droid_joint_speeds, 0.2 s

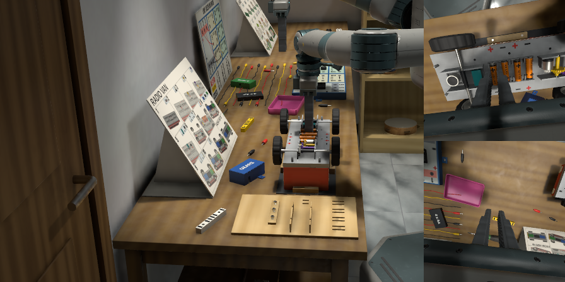R joints 118 60 -98 119 110 -98 80, 488 -324 268, 0 0 -100, 35 94 0, 16. L joints 98 25 -98 113 94 -82 67, 520 56 108, 0 0 -100, 35 94 0, 13. Torso joints 607. Base. Camera 1076 1739 760, -14 -92 -36, -98 18 -6

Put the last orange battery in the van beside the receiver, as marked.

[0.02, 0.00, 0.01, -0.01, 0.02, -0.02, 0.00, 0.88, 0.05, -0.01, -0.08, 0.00, 0.02, 0.07, 0.00, 1.00, -0.011, 0.000, 0.000, 0.00]
